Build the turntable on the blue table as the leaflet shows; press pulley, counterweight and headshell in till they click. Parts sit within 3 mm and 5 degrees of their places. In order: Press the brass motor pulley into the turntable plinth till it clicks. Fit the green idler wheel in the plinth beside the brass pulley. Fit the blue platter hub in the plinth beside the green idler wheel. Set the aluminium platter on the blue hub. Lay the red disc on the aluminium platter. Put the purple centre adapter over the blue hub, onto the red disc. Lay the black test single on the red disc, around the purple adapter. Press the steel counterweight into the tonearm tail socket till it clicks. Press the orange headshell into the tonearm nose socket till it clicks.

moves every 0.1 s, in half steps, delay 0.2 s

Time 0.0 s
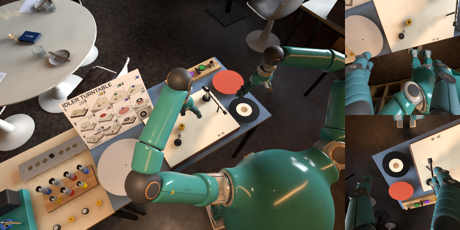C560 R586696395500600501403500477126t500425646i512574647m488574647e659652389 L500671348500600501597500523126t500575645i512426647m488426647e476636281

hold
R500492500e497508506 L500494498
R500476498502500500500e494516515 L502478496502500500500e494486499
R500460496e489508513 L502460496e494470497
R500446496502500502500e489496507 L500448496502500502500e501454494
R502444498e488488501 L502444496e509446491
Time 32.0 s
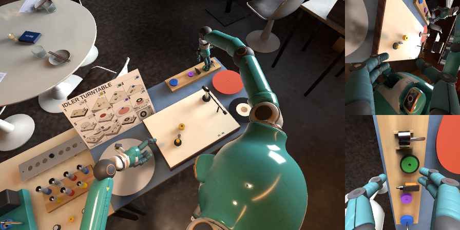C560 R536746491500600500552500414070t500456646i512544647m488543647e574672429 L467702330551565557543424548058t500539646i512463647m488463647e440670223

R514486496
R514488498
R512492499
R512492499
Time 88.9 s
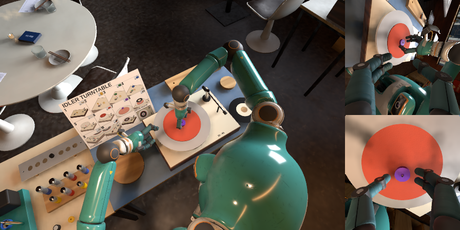C560 R502724376500600500524500597051t500465646i512534647m488534647e558659424 L470694342551564557543423548044t500531645i512470647m488470646e438671236

R589472554t500493502i500504501m500504501e621470506
R589476556e628470495
R589478556t500494501e629472483
R589480554496502500500
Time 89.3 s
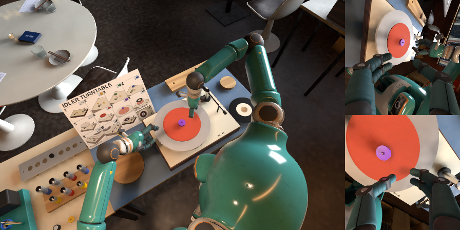C560 R518716386500600500524500597034t500475644i512525646m488526646e580652427 L470694342551564557543423548044t500531645i512470647m488470646e438671236

R591480556492504503500
R593486556481510506500
R590490550469516512500e637480416
R580498545464520516500e609486417
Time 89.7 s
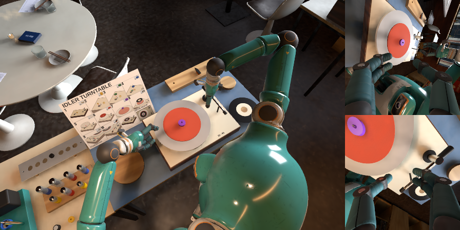C560 R538712398498600497525503597043t500469645i512529647m488529646e611646419 L470694342551564557543423548044t500531645i512470647m488470646e438671236

R569502536460522519500
R562504533458524519500
R558506530460522519500
R553508526462522518500
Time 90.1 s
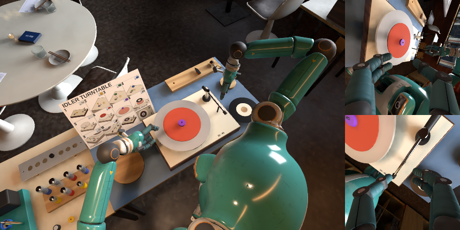C560 R556710407484595472536532587043t500469645i512529647m488529647e635642401 L470693342551564557543423548044t500531645i512470647m488470646e438671236

R549508523464520516500
R540506518469516514500
R528504513479510508500
R513502507490506503500
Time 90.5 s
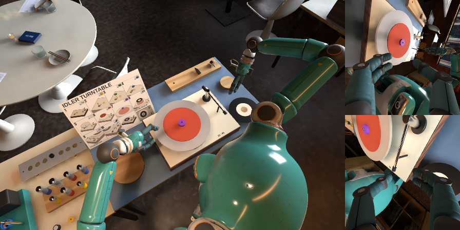C560 R567712412465579450543561566043t500469645i512529647m488529647e641642395 L470693342551564557543423548044t500531645i512470647m488470646e438671236

hold
hold
hold
B499496497
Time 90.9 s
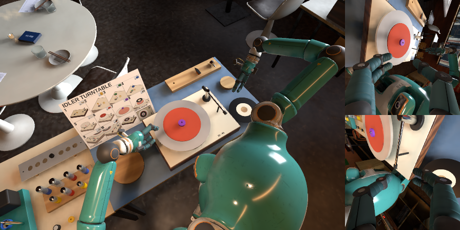C560 R571712414458572444543570557043t500469645i512529647m488529647e642643394 L470694342551564557543424548044t500531645i512470647m488470646e438671236

B497489493
B494482489
B492476486
B490471483
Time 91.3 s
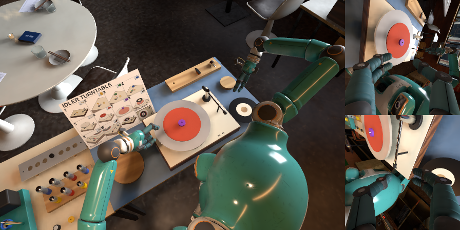C560 R573712414458572445544569557043t500469645i512529647m488529647e644643395 L472694344551564557544423547044t500531645i512470647m488470646e439671239

B490469481
B490468480
R500500500 B490469480
B491472482
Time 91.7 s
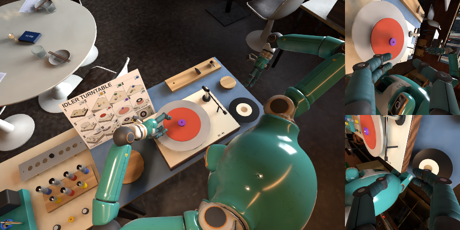C560 R590712422455572447547569555043t500469645i512529647m488529647e659643398 L485694357554564554546423545044t500531645i512470647m488470646e446671253

B492476485
B494482489
B496489494
hold
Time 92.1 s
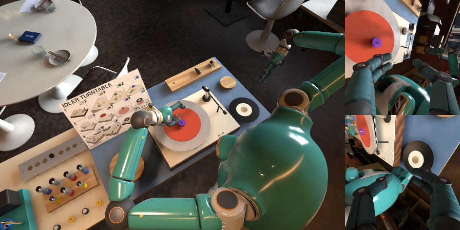C560 R607712428452572450550569552043t500469645i512529647m488529647e675643401 L499693369557565551549424542044t500531645i512470647m488470646e454671267

hold
hold
hold
hold
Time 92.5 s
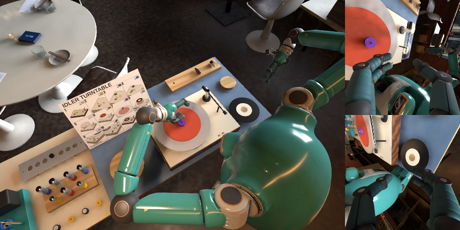C560 R611712430452572450550569552043t500469645i512529647m488529647e679643402 L502694372557564551549424542044t500531645i512470647m488470646e456671270

hold
hold
R500502500t500501500i500499500m500499500 L496500496
R500520500t500509500i500490500m500491500 L484500484500498500500
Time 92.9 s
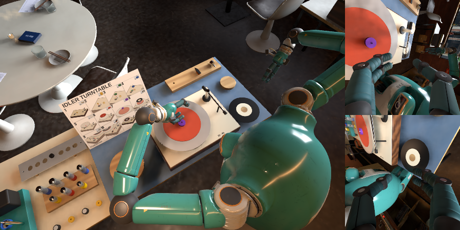C560 R611712429452572450550569552043t500469645i512529647m488529647e679643401 L502694372557564551549424542044t500531645i512470647m488470646e456671270

R500542500t500503500i500497500m500498500 L466500470500496500500
R500566498t500511497i500491498m500491498 L448500452500494500500
R502582500t500505500i500495500m500495500 L433500439500492500500
R502592500m500496500 L428500434500492498500
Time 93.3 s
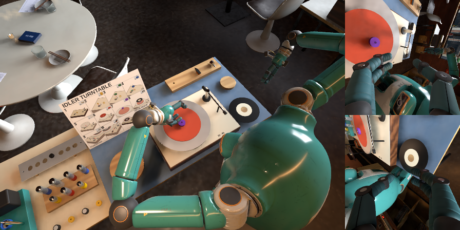C560 R611717430452572450550569552033t500474645i512524647m488525647e678643403 L498693368557564552548423542044t500531645i512470647m488470646e457671266

R500594500t500502502m500497501 L426500432500492498500
R500592500t500508498i500493498m500494499 L428500434498492500500
R502584500t500501500i500499500m500499500 L432500437498492500500e521480441
R502564500 L446502452e517480458
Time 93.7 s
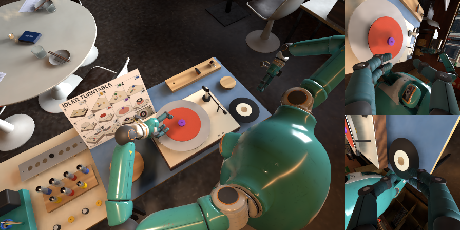C560 R611736429452572450550570551024t500479645i512520647m488521646e672646413 L483693354554564555545423545044t500531645i512470647m488470646e460670249

R500544500502498500500 L462500466500496500500e511490475
R500524502 L482502484
hold
L500498500
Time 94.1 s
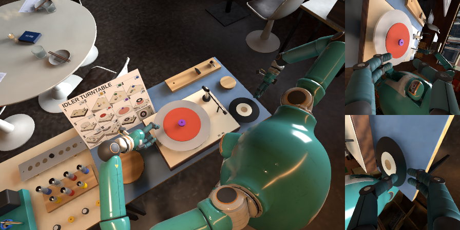C560 R611751429452572450550570552021t500481645i512518647m488519646e665649422 L470693343551564557543423548044t500531645i512470647m488470646e463666239

hold
hold
hold
hold
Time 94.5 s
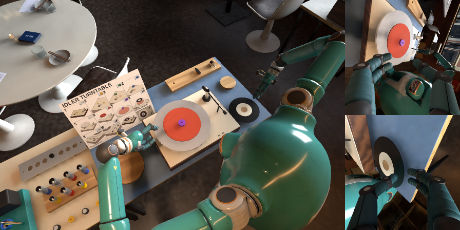C560 R611752430452572450550569552021t500480645i512518647m488519646e664650422 L470693342551564557543423548044t500531645i512470647m488470646e463666239

R498500500
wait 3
R493512493
R488524487
R484522484
R482514482
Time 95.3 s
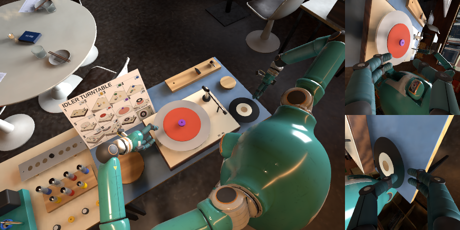C560 R610753429452572450550569552021t500480645i512518647m488519646e664650423 L470693342551564557543423548044t500531645i512470647m488470646e463666239

R482506480 L500500500
R482502480
R482500482
R484500484
